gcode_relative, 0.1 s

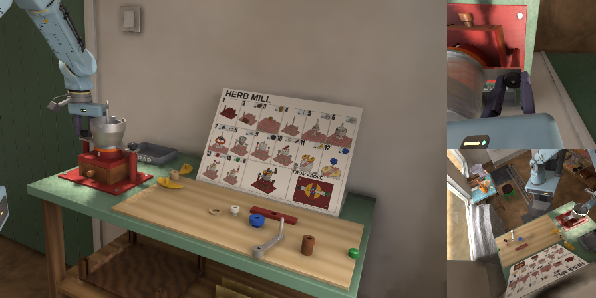R 320 492 122, 0 0 -100, -88 48 0, 26. Base. Camera 410 -625 429, 29 91 -30, 96 -28 7

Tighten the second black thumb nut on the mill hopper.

G91 G1 X1.6 Y1.9 Z-0.1 A0.0 B0.0 C-12.5 S0.0
